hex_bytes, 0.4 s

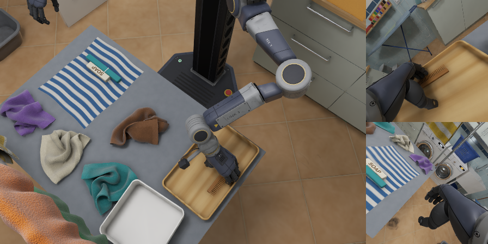R -504 966 830, 0 100 1, -47 0 -88, 50, tips 15 15 125, 21 79 125, 4 79 125, -12 80 122, -27 82 109. L 122 1077 245, -1 100 1, -78 -1 63, 76, tips 15 -1 125, 21 -92 126, 4 -92 125, -12 -93 122, -28 -94 107. Base. Camera 1099, 0 93 37, 100 0 0

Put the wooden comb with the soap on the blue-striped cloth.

8008008008008008007C28008008008008008008008008008008008008008008008008008008008008006E87FF7768018008908008008AD8018018A48007FE8A581B800800800
